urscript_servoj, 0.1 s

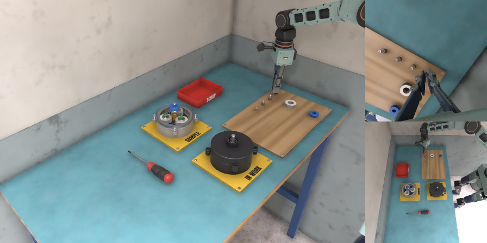R joints 44 68 31 52 -31 66 -63, 601 -346 906, 0 -1 -100, 71 -70 0, 7. Torso joints 416. Base. Camera 83 720 1583, 56 -57 -60, -72 -70 -1
servoj([0.7657, 1.1848, 0.5346, 0.9130, -0.5489, 1.1578, -1.0990])
rq_move(242)
set_torso([0.416])
set_base([0.000, 0.000, 0.0000])

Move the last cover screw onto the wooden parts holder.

servoj([0.7656, 1.1860, 0.5342, 0.9132, -0.5491, 1.1563, -1.0989])
rq_move(215)
